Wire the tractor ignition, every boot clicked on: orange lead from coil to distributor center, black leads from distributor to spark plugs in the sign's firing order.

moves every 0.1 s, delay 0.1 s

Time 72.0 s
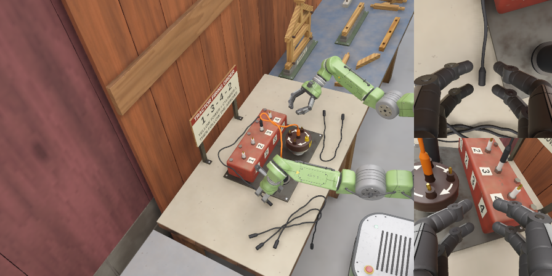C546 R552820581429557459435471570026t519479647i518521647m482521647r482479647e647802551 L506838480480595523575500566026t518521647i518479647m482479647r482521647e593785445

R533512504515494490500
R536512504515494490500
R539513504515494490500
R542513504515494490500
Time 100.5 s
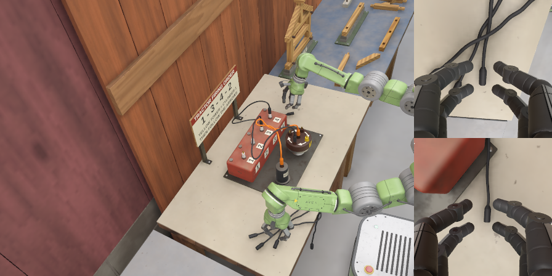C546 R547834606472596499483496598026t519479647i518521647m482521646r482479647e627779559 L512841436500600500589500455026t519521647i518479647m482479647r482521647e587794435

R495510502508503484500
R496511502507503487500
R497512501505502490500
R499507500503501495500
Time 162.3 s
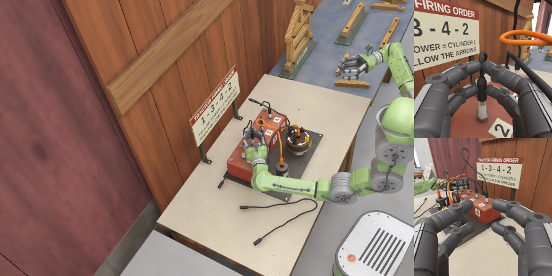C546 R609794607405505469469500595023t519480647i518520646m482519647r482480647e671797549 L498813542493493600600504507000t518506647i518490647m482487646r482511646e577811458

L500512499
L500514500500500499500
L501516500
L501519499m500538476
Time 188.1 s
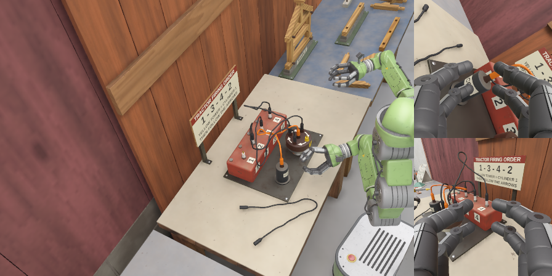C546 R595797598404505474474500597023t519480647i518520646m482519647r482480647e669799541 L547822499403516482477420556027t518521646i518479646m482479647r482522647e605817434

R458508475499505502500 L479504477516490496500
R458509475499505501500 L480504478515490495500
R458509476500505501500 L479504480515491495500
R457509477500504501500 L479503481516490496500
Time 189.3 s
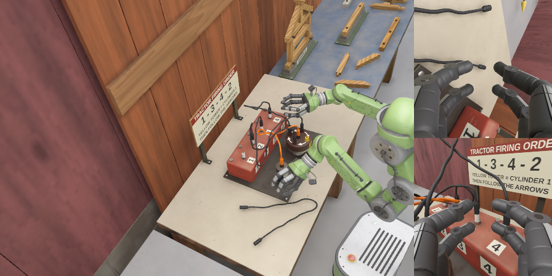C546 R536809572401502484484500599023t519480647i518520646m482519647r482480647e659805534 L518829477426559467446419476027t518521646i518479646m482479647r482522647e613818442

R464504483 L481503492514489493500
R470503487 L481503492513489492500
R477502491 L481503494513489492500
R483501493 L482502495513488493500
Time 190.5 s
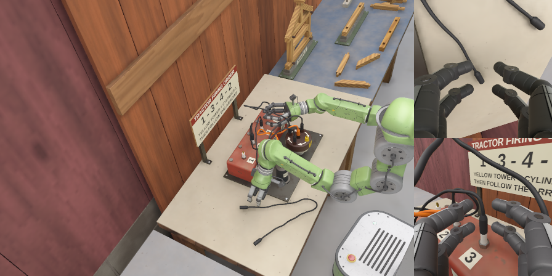C546 R517811565401502484484500599023t519480647i518520646m482519647r482480647e646804537 L495835473473595481457471414027t518521646i518479646m482479647r482522647e578811460

L490503501510486492500
L490503501509486492500
L491504501509485492500
L492505502508485493500
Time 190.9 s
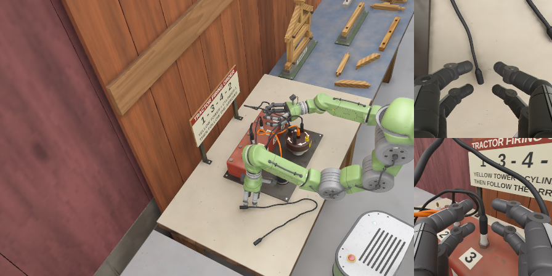C546 R517811565401502484484500599023t519480647i518520646m482519647r482480647e646804537 L490838474490599491475488404027t518521646i518479646m482479647r482522647e566805461

L493506502507487494500
L495507501506489495500
L498505501504494497500
hold
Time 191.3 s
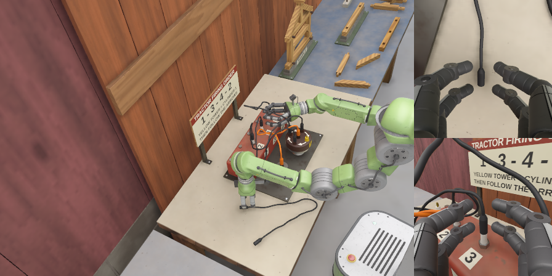C546 R517812565401502484484500599023t519480647i518520646m482519647r482480647e646804537 L487841475500600500493500400027t518521646i518479646m482479647r482522647e559803460

L501499500500500501500
hold
L502498500
hold
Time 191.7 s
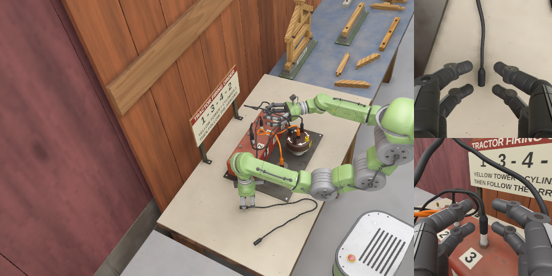C546 R517811565401502484484500599023t519480647i518520646m482519647r482480647e646804537 L487841475500600500493500400027t518521646i518479646m482479647r482522647e558803460

hold
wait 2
L502499501
hold
L502498501
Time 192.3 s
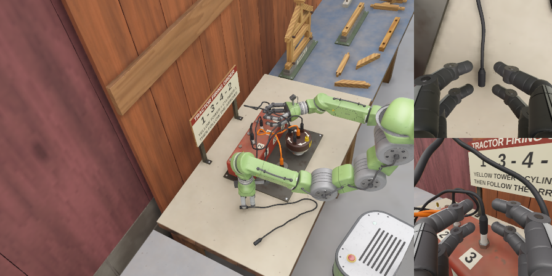C546 R517811565401502484484500599023t519480647i518520646m482519647r482480647e646804537 L487841475500600500493500400027t518521646i518479646m482479647r482522647e559803460

hold
hold
hold
R497500499499499500500 L499512499
R492500499 L498524499
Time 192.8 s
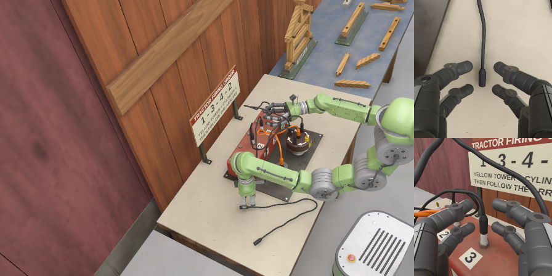C546 R517811565401502484484500599023t519480647i518520646m482519647r482480647e646804537 L487841475500600500493500400027t518521646i518479646m482479647r482522647e559803460

R489501499500499501500 L499526500
R490502498500499501500 L500521500
R494501498500499500500 L502514500
R497500499 L502507499
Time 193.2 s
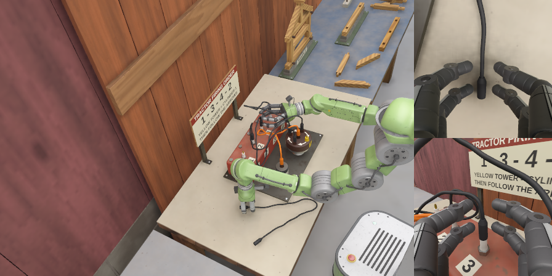C546 R512812564402501482482500598023t519480647i518520646m482519647r482480647e642803539 L486852475501600500493500400027t518521646i518479646m482479647r482522647e559806460

R500500499
L502502500i500501500r500499500
hold
Rt500503500i500497500m500496500r500503500 Lt500498500i500502500m500502500r500498500
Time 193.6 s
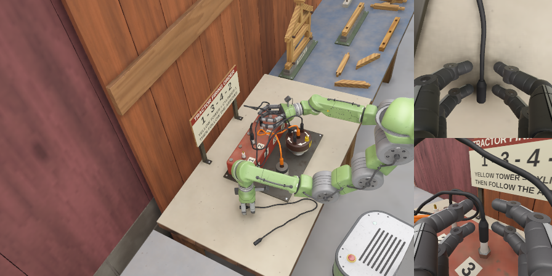C546 R511813564402501482482500598023t519480647i518520646m482519647r482480647e641803540 L486853475500600500493500400027t518521646i518479646m482479646r482521646e560807459

Rt500505500i500495500m500494500r500505500 Lt500495500i500504500m500504500r500495500
Rm500494500r500505500
Rt500505500i500495500m500494500r500505500 Lt500495500i500504500m500505500r500495500
Rt500505500i500495500m500498499r500505500 Lt500495500i500504500m500504500r500495500
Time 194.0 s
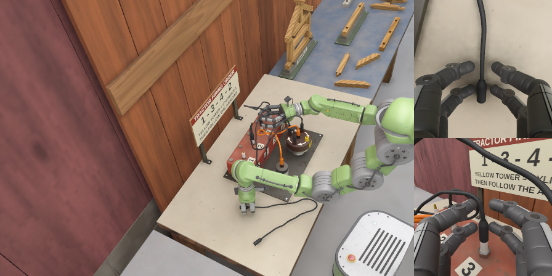C546 R511813564402502482482500598015t519485647i518515647m482515647r482485647e641803540 L486853475500600500493500400020t518518646i518482646m482482646r482518646e560807460

Rt500505500i500495500m500499499r500505500 Li500504500m500504500
Rt500505500i500495500r500501500 Lt500495500i500504500m500505500r500495500
Rt500506500i500495500r500500499 Lt500495500i500504500r500495500
Rt500506500i500495500 Lt500495500i500504500m500499500r500501500
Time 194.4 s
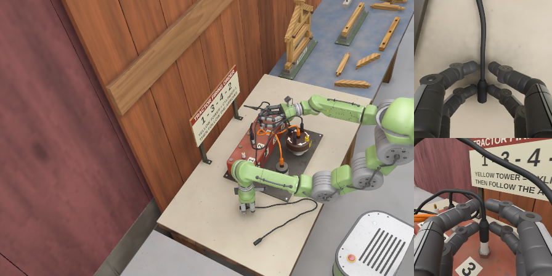C546 R511813564402502482482500598005t519490647i518510647m482515647r482487647e641803540 L486853475500600500493500400011t518513647i518486646m482485647r482514647e560807460

Rt500507499i500494499 Lt500495500i500504500m500499500r500501500
Ri500493500 Lt500495500i500504500
Rt500505498i500496498m500497499r500502499 Lt500495500i500504500
Rt500510496i500489495m500490497r500509497 Lt500494500i500505500
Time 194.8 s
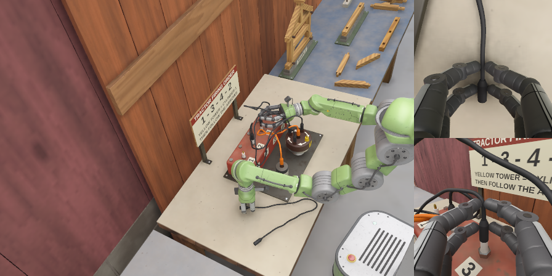C546 R511813564402502482482500598003t519491649i518509648m482515647r482486647e641803540 L486853475500600500493500400004t518509647i518489647m482485647r482515647e560807460

Rt500515493i500483491m500484493r500515494 Lt500493500i500506500r500499500
Rt500516492i500479490m500481492r500517493 Lt500493499i500507499
Lt500494498i500506498m500504499r500496499
Lt500489495i500513494m500511496r500489496
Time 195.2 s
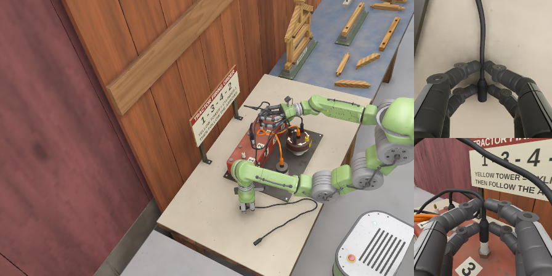C546 R511813564402502482482500598002t519492648i518510648m482514647r482488646e641803540 L486853475500600500493500400003t518508649i518489648m482485647r482514647e559807460

Lt500485493i500519491m500517494r500484494
Lt500483492i500522490m500518493r500483493
hold
hold
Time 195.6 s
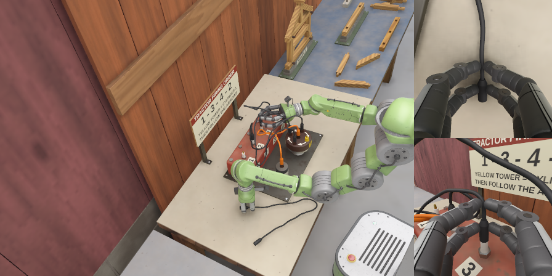C546 R511813564402502482482500598002t519492648i518510648m482514647r482488646e641803540 L486853475500600500493500400002t518508648i518489648m482487646r482512646e559807460

R500499500t499523488i500470483m500472486r500525487 L503503500t500486493i500519491m500514494r500485494
R500498500t499531480i500459471m500461475r500537476 Lt500496496i500509495m500507497r500493497
R500496500t499532479i500458469m500461474 L503502500500500498500t500506498i500497498m500498500r500502500
R500494500m500461474r500537475 L504501500500500496500t500510499i500493499m500495500r500505500
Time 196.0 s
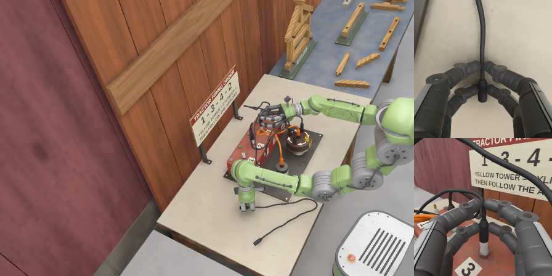C546 R511813564402502482482500598001t519492648i518509648m482513646r482489646e641803540 L486853475500600500493500400003t518509647i518490647m482487646r482513646e560807460

R501491500i500458470 L504501500t500510499i500491499m500494500r500505500
R501490500 Lt500506500i500494501m500495501r500505501
R501492500r500537476 Lt500501500i500498500m500495501r500505501
Lr500505501
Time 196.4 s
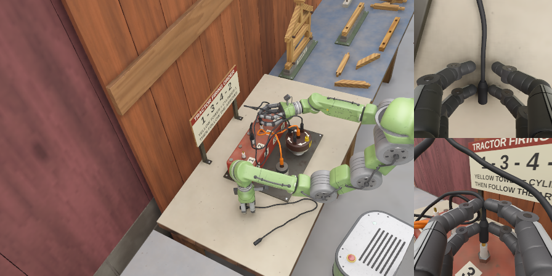C546 R510810564402501482482500598001t519492648i518509648m482513646r482489645e641802539 L486853475503600500493500400021t518519646i518482647m482483646r482516646e559806460

R502504500 L502501500m500497501r500504501
R501507501 Lt500498500i500503500m500500501r500500501
R501509501 Lt500495500i500504500m500503501r500497501
R501510500 Li500504500m500504500r500496500
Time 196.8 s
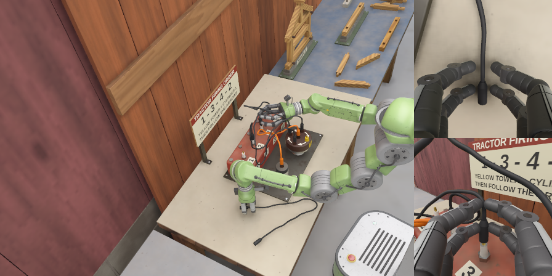C546 R511811564402501482482500598001t519492648i518509648m482513646r482489645e640803540 L487853475503600500493500400017t518517647i518483646m482482646r482518646e559806460

R501511500 Lt500495500i500505500m500505500r500495500
R501513500 Lt500495500i500505500m500505500r500495500
R501514500 Lt500495500i500505500m500505500r500495500
R501517500 Lt500495500i500505500m500501500r500499500
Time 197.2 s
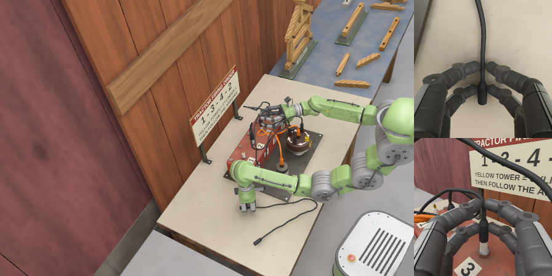C546 R511813564402500482482500598001t519492648i518509648m482513646r482489645e640804540 L487853475503600500493500400005t518510647i518489647m482486647r482514647e559806460

R501518500 Lt500495500i500505500m500500499
R500516500 Lt500494500i500506500
R500511500 Lt500493499i500507499
R500504500 Lt500496499i500503499r500499500
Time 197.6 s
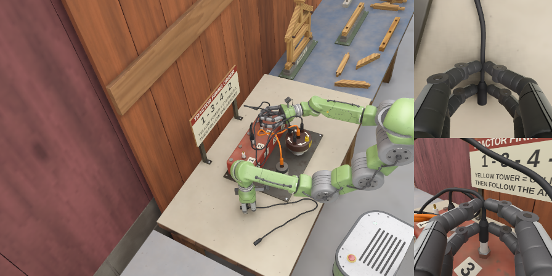C546 R511813564402500482482499598001t519492648i518509648m482513646r482489645e640804540 L487853475503600500493500400001t518508648i518490648m482485647r482514647e558806460

R500500500 Lt500486493i500519491m500517494r500483493
R500497500 Lt500475485i500533479m500531484r500468483
R500496500 Lt500468479i500543469m500540475r500460474
Lr500461474
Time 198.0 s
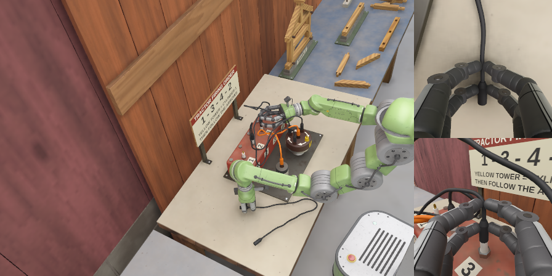C546 R511813564402502482482500598001t519492648i518509648m482513646r482489645e640803540 L487853475504600500493500400000t518507648i518490648m482488646r482512646e558806460

hold
hold
R501499500t499528482i500462474m500464478r500534479 L501489500498501501500
R501501500t499514491i500479487m500479489r500519490 L501475500496503503500
Rt499496497i500501497m500498498r500500499 L501465502493507506500
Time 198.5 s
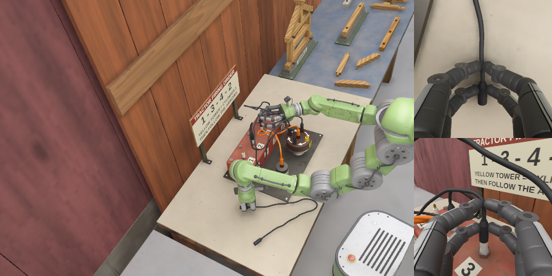C546 R511813564402502482482500598001t519492648i518509648m482513646r482489645e641803540 L487852475503600499492499400000t518507648i518490648m482488646r482512646e558805460

Rt499490499i500509499m500506500r500493501 L501463505491510508500
Rt500489500i500511500m500506500r500492501 L501466508489512508500
Rt500491501m500506501r500492501e499501501 L501472510489511508500e507490512
Rt500497501i500504501m500503501r500497501 L500484506493507505500
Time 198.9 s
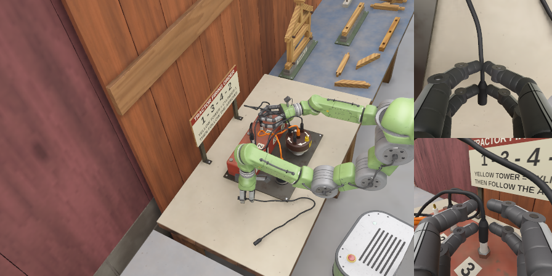C546 R511813564402501482482500598016t518483646i518515646m482517646r482484646e641803540 L486837477491599487479485403000t518507648i518490648m482488646r482512646e561803464

Rt500501500m500500501 L501494502
Rm500499500r500501500
Ri500499500r500501500
hold
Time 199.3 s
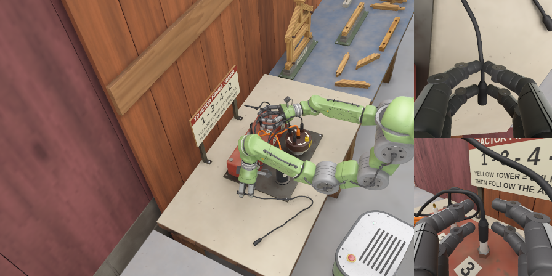C546 R511813564402502482482500598022t518481647i518519647m482519647r482480647e641804540 L486832478486597482474478406000t518507648i518490648m482488646r482512646e562801465

R502499500
R503498500 L501494503497503502500
R504496501 L501485509493508506500
R507494502 L502479514490511509500
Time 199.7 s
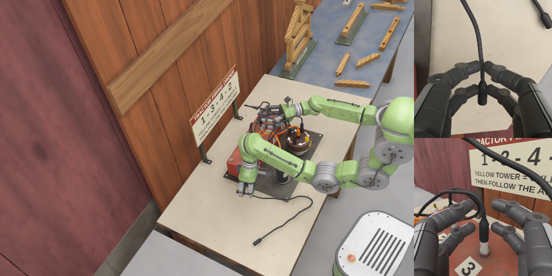C546 R511813564402502482482500598021t518481647i518519647m482519647r482481647e641804539 L486831479483596479472475407000t518507648i518490648m482488646r482512646e563801466

R512493502 L502477516489512510500
R519494503500501500500 L502478516489512510500
R525496505500502500500 L501478516489512510500
R533498509 L502480516490512510500
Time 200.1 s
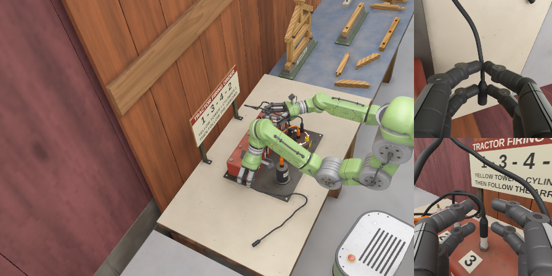C546 R517811565401502483483500599021t518481647i518519647m482519647r482481647e645804538 L486821486463588470461456419000t518507648i518491648m482488646r482512646e568801471

R540497514 L502481515490512510500
R545495519 L501481514490512510500
R546494522 L501482513490513510500
R547495522 L501482511490513511500
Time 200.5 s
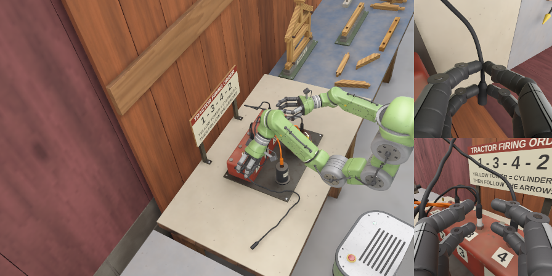C546 R535809571401502484484500599021t518481647i518519647m482519647r482481647e657806534 L485813492445576466455438435000t518506648i518491648m482488646r482512646e573803474

R548496520500500501500 L501482510490512512500
R550497518 L501482510491511512500
R550498516 L501483510491511511500
R550499516501499499500 L500482509490512511500
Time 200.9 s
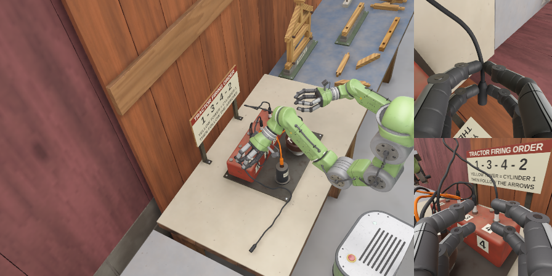C546 R557808579401502484484500599021t518481647i518519647m482519647r482481647e666807530 L485804497426560468458423453000t518506648i518491648m482488646r482512646e579807473

R550499516501498498500 L500482508490512512500
R550499516501497497500 L500483508491511513500
R550499516501495496500 L500484506491511513500
R549499516501495495500 L500484504491511512500
